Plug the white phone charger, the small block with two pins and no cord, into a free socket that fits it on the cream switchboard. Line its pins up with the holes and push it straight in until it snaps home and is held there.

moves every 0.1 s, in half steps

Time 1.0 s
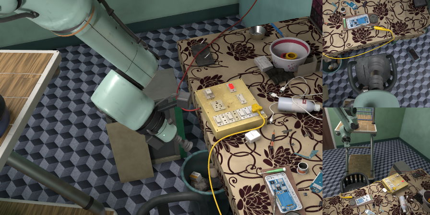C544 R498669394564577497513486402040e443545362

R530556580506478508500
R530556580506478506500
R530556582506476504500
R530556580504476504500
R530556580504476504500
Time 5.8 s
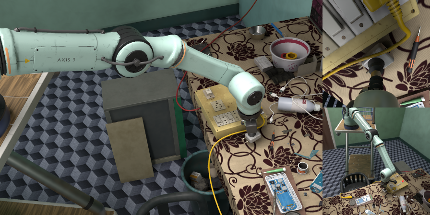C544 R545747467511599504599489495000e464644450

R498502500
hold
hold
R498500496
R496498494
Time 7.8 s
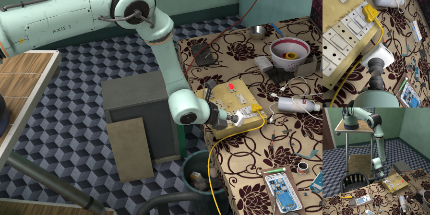C544 R532730470579555527561426472000e469612452

R479486523516504465500
R477488523514504465500
R477490525514504465500
R477492525516504465500
R477496525516504465500e477560525
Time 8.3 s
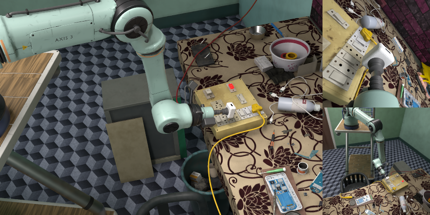C544 R526728476593522529533415458000e466623456

R479502523514504467500
R481506521512504469500
R487510511509504478500
R492510508505502488500
hold
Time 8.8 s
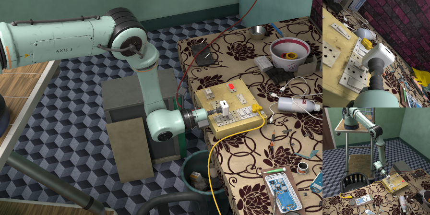C544 R522731480596500527514414451000e461638460

R498500500500500498500
hold
hold
R498502500
R498506500502498502500
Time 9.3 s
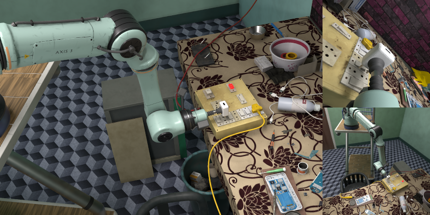C544 R522731480596500527514414450000e460639460

R500510500
R500510500500500500500
R498508500
R498506500
R498506500
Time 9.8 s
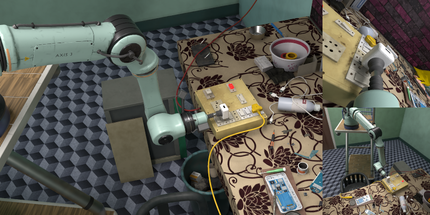C544 R522734480596500528514415450000e460642459

R498506500
R500508500
R500508500
R498506500
R498504500
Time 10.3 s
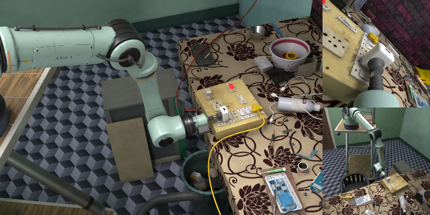C544 R522737480596500528514415450000e459645459

hold
hold
hold
R498498500500500500530
hold
hold
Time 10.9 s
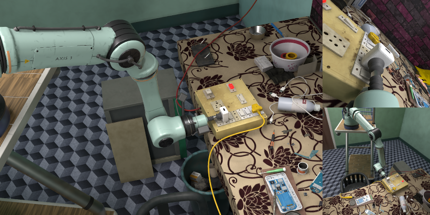C544 R522737480596500528514415450040e459645458

hold
hold
hold
R496496498500500502500
R492494498498500504500
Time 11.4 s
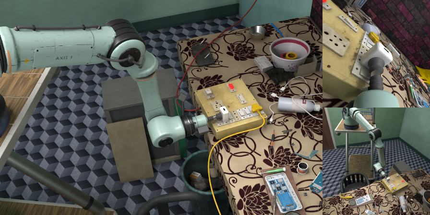C544 R522737480596501528516415450040e459645458

R488492497495500512500
R486492497495500520500
R486488495493500528500
R488486495490500534500
R492484498488500535500e518424501
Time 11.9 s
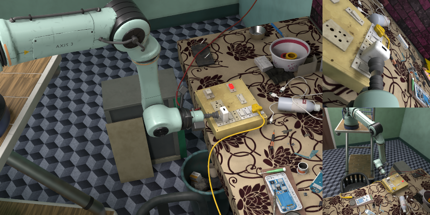C544 R519735479594523527533417455040e463631459

R494484498488498535500e514426501
R496484500490498536500
R498486500490500538500
R500486502488500537500
R504486500488500535500
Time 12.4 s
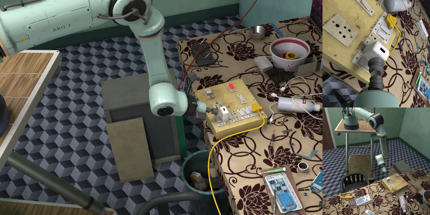C544 R518731480577559523563431465040e467612457

R504486500488500535500
R504488500488500537500
R506490502488500537500e483464527
R506490500490500538500e468476550
R506490502490500538500
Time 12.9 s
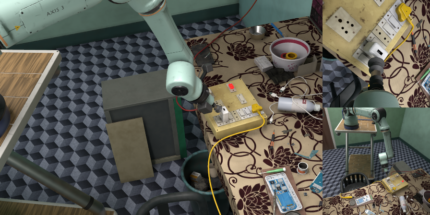C544 R521729479552584515584453471040e463601462

R508492504490500538500
R510492506490498536500
R508494504488498535500
R506498502488500537500
R508500502488500537500
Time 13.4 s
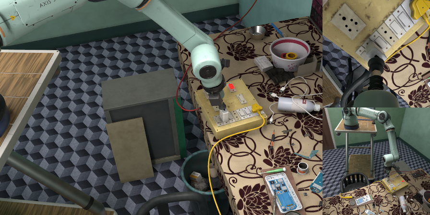C544 R524728481520598506595483475040e451610479

R506504500488500533460
R502506498491500530500
R500508498495500522500
R500510498498500510500
R498510498
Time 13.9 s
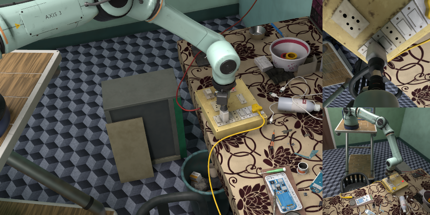C544 R524731481500600500597500476000e453622475

R498504498
R498502500
hold
hold
R500494500
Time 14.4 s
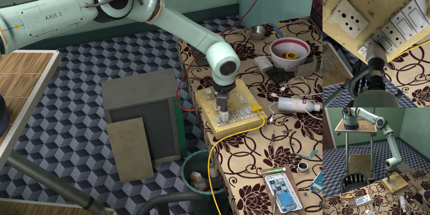C544 R524732481500600500597500476000e453623475

R500488500
R498480498
R498472500500498500500
R498470502500484500500
R498474502500470500500
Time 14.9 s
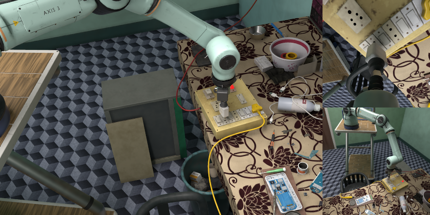C544 R524726481500600500599500484000e453617476

R498480504500466500500
R498484506500464500500
R498486508500462500500
R498488510500464500500
R495490512500464500500
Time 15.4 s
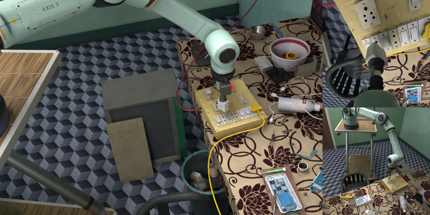C544 R524723483500600500599500516000e454613476

R495490514500462500500
R497492516500462500500
R497494516500464500500
R495494516500464500500
R495496516500464500500
